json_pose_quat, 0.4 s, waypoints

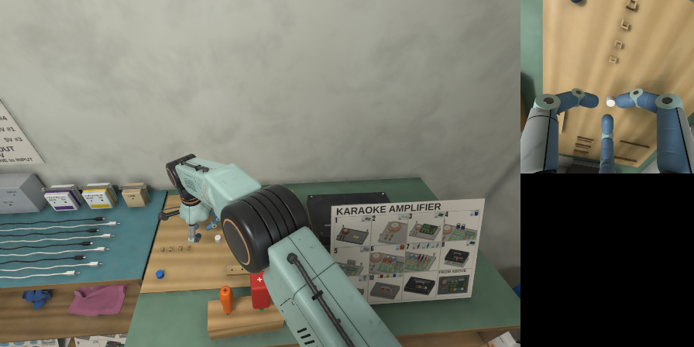R 545 389 93, -1 -1 -100, 99 -16 0, 28, tips 0 -22 133, 19 11 132, -19 11 132. Base. Camera 55 209 762, 75 -1 -66, -2 -100 0
{"arm": {"position": [0.545, 0.389, 0.093], "rotation": [0.002, 0.762, 0.647, -0.007], "gripper": 0.028, "thumb": [0.000, -0.022, 0.133], "index": [0.019, 0.011, 0.132], "middle": [-0.019, 0.011, 0.132]}, "base": [0.000, 0.000, 0.000]}

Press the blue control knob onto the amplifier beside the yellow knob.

{"arm": {"position": [0.447, 0.513, 0.064], "rotation": [0.000, 0.762, 0.648, -0.005], "gripper": 0.029, "thumb": [0.000, -0.022, 0.132], "index": [0.019, 0.011, 0.133], "middle": [-0.020, 0.011, 0.133]}}
